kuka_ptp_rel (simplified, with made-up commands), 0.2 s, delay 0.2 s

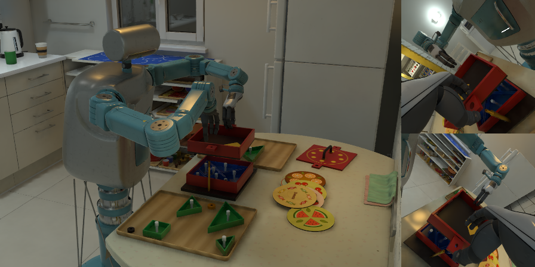R joints 94 40 -71 119 92 -69 2, 421 -52 1006, 0 -1 -100, 22 98 -1, 62, tips 15 9 125, 24 85 125, 6 85 125. L joints 103 58 -94 101 130 -62 -72, 475 186 965, 11 -16 -98, 22 97 -13, 37, tips 15 -20 124, 24 -73 126, 6 -73 126. Torso joints 246. Base. Camera 661 -1654 1614, -16 92 -35, 99 17 -1

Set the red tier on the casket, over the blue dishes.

R: PTP_REL {A1 -2.35, A2 0.87, A3 -1.06, A4 0.50, A5 -2.23, A6 1.57, A7 -0.84}
R: GRIP(61.8)
L: PTP_REL {A1 -2.13, A2 -0.26, A3 -0.04, A4 -0.41, A5 -0.37, A6 1.37, A7 -1.55}
L: GRIP(22.7)
